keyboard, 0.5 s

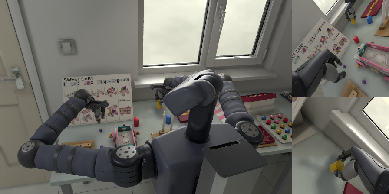R 109 783 1208, 0 100 0, -28 0 96, 29, tips 15 24 124, 24 66 126, 6 68 125, -10 40 62, -21 39 56. L -223 705 907, 0 100 0, -30 0 -96, 11, tips 15 -28 124, 16 -66 125, 6 -43 74, -10 -41 66, -21 -39 60. Base. Camera 868, 1 53 85, 100 -2 0

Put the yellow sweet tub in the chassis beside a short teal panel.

R> a48 r33 s98 q14 x15 middle 0 -1 -1 ring 0 0 -3 little -1 1 -3 L> x1
